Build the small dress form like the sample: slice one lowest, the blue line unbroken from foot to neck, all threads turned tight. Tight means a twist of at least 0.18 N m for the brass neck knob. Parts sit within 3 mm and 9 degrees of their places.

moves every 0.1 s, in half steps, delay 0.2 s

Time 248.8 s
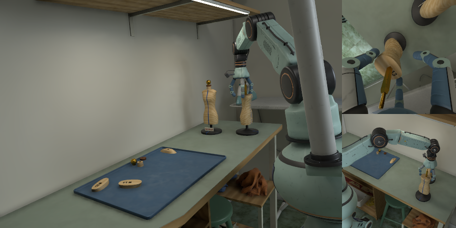C511 R593551618499600500515500599091t500442647i540523647m452529647e594473533

hold
hold
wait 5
R497492502
R492480507
R485460511
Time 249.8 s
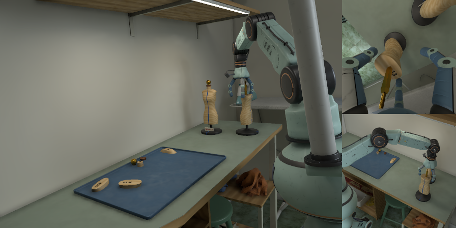C511 R593551618499600500515500599104t500440647i552530647m447530647e594473533

R476448511500498500500t500499500i501501500
R457450493500490500500
R437464469500478500500
R428490442500470500500
R434514425500466500500
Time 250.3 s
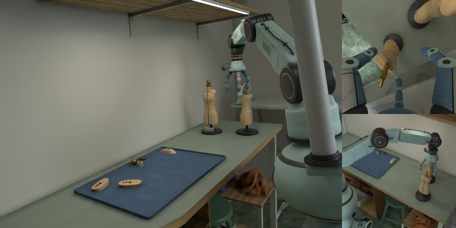C511 R587541619499600500512500599105t500439647i552530647m447530647e592472532

R442526415498464501500
R449528414498462501500
R454528416498462501500
R458528414497464499500
R460528414497464499500
